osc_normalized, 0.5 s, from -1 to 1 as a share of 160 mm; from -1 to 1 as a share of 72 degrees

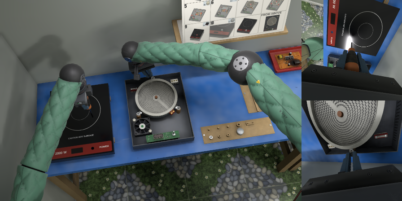R 920 166 98, -4 -30 -95, 11 94 -31, 8. L 772 468 246, 0 0 -100, 99 -12 0, 29. Base. Camera 105 317 1415, 46 -8 -89, -26 -96 -5

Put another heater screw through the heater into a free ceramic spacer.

[0.008, -0.001, -0.001, 0.000, 0.000, 0.000, 0.90, -0.003, 0.002, 0.001, 0.000, 0.000, 0.000, 1.00, 0.000, 0.000, 0.000]
